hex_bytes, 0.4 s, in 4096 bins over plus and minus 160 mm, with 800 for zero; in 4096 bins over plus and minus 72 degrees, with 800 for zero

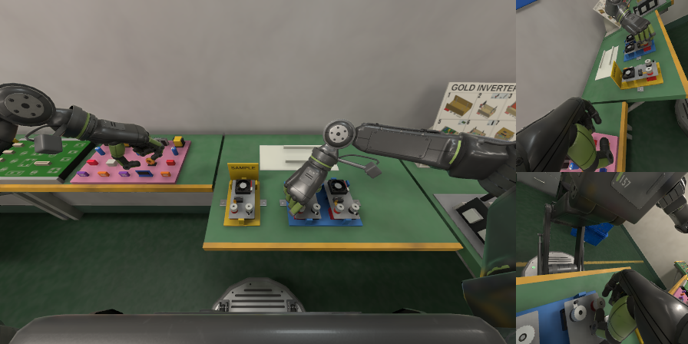R 123 447 241, 0 100 0, -72 0 -69, 12, tips 17 28 106, 17 67 108, 6 44 74, -10 40 64, -21 39 59. L -303 346 322, 0 100 0, -82 0 -57, 15, tips 17 -26 106, 17 -68 108, 6 -44 74, -10 -40 66, -21 -39 60. Base. Head 0 50. Camera 495, 0 77 64, 100 0 0

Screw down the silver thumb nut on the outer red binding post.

8128227F78047FE267E0380080080080080080080080080080080080D7FD7FE80D7FA804803800800800D7C800800800800800800800800800800800800800800800800800800800800
